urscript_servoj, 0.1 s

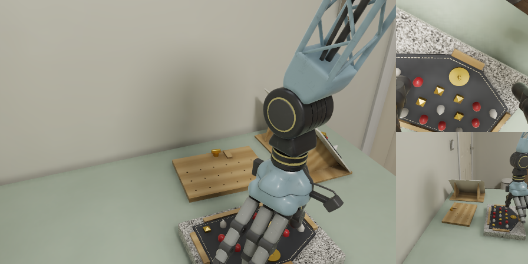R joints 34 38 19 126 -24 21 -97, 548 -141 87, -1 6 -100, -20 98 6, 140, tips 0 -83 179, 30 125 157, 0 81 180, -30 125 157. Torso joints 595. Camera 204 274 640, 71 -49 -52, -57 -82 0
servoj([0.5882, 0.6673, 0.3254, 2.1922, -0.4263, 0.3627, -1.6940])
rq_move(20)
set_thumb([0.000, -0.083, 0.179])
set_index([0.030, 0.125, 0.157])
set_middle([0.000, 0.081, 0.180])
set_ring([-0.030, 0.125, 0.157])
set_torso([0.595])

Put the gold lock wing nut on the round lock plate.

rq_move(0)
set_thumb([0.000, -0.093, 0.176])
set_index([0.030, 0.124, 0.157])
set_middle([0.000, 0.090, 0.178])
